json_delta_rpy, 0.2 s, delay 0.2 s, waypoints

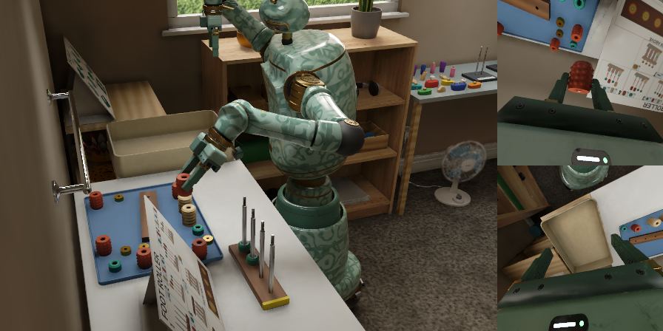R 352 -102 411, 1 0 -100, -1 100 0, 110. L 493 562 261, 66 14 -74, -21 98 0, 42. Base. Camera 522 1743 933, -14 -87 -47, -99 16 1

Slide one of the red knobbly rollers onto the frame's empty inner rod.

{"right": {"position": {"x": -0.2, "y": 0.0, "z": 0.1}, "rotation": {"roll": 0.2, "pitch": 0.4, "yaw": -0.5}}, "left": {"position": {"x": -43.7, "y": 29.7, "z": 4.4}, "rotation": {"roll": -0.1, "pitch": 0.2, "yaw": -0.3}, "grip": 0.29}, "base": {"forward": -0.1, "left": -0.1, "turn_left": 0.0}}
